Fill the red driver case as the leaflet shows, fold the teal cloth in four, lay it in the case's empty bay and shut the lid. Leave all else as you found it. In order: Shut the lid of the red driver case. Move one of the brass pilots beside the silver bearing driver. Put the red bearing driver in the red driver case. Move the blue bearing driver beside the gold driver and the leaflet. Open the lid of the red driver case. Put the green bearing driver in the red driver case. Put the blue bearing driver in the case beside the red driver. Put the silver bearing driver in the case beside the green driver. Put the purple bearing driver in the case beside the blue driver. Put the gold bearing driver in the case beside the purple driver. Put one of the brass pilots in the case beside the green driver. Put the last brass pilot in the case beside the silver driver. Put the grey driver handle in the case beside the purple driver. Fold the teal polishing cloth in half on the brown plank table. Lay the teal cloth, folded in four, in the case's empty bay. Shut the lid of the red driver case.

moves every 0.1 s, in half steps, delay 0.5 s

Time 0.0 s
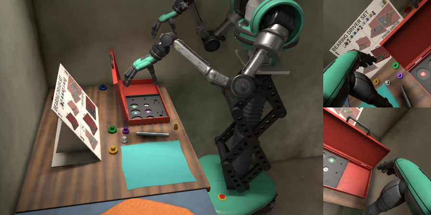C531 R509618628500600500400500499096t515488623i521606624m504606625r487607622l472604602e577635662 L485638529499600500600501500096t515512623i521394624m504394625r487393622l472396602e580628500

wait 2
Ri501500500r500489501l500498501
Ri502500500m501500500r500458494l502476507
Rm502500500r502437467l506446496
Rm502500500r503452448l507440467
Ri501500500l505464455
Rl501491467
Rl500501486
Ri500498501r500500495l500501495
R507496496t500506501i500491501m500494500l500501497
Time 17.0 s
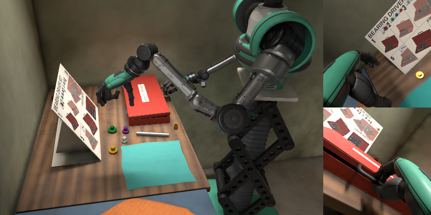C531 R515689605440579489422439485001t515546623i524563626m506561625r490543556l478542551e636624631 L466625469498600500600502498075t515498625i524410626m506407625r490460566l478461560e556622438

R452400546498518483500i500501501m500501501r500499504l500500503 L494474485t500498500m500503500
R451402547498518483500t500497500i500498501m500497501l500500503
R453402548499518485500r500500502l500500502 L497500499t501490499i499506499m500506499r500500498l501499498
R456402549499518485500t500499500m500499500r500500502 Lt500499500i500501500m500501500r499500500l501500500
R456402549499516485500r500500502 Lt500501500i500499500
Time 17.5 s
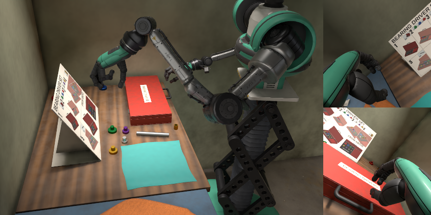C531 R516667610443581490419442489023t515531624i523569624m506569624r490541559l478541554e644625624 L464603458496600499600504506041t515481624i524425626m506426625r490460566l478461560e548611436

R459400547498516483500r500500502l501500501 Lr500500501l500500501
R471396543498518483500r500500502
R490392537498520483500l500499501
R521396527497520481500l500499501
R550402516497520481500
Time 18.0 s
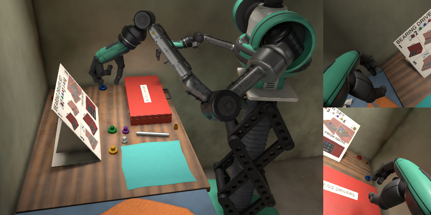C531 R504643621454589496411454503026t515526624i523567625m506567625r490540564l478540558e627635623 L463601456495600499600505507032t516477624i524430625m506430625r490460566l479461559e548611436

R570410508497518481500
R581416502498516483500
R586422499498516483500
R585424497498516483500e491448541
R585424497498516480500e504424554
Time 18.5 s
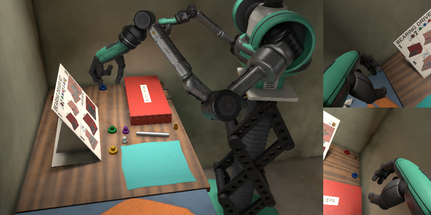C531 R501620630466594499407466517026t515526624i523567625m506567625r490540566l478539560e611629634 L463601456495600499600505507036t515479624i524428625m506428625r490460566l479461560e548611436

R584422500498516480500e516404559
R586420499497514481500e524398553
R583426498497514481500e524404544
R570436499497512486500e525414530
R554448498498510488500e535422522
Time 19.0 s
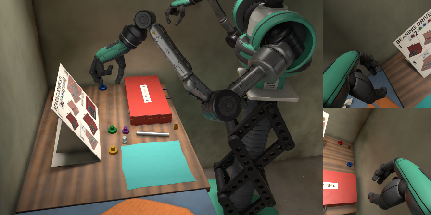C531 R523597632480598501408481533026t515526624i523567625m506567625r490540566l479539560e608616645 L463601456495600499600505507036t515479624i524428625m506428625r490460566l479461560e548611436

R547456499498508488500e542424514
R543460499498508488500e544430510
R538462500498506492500e540440503
R529472498499504494500e530454500
R515484499e515474499
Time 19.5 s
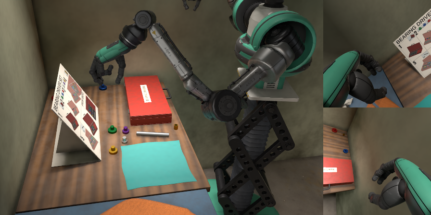C531 R542580632492600501411492545026t515526624i523567625m506567625r490540566l479539560e612598653 L463601456495600499600505507036t515479624i524428625m506428625r490460566l479461560e548611436

hold
hold
hold
hold
hold
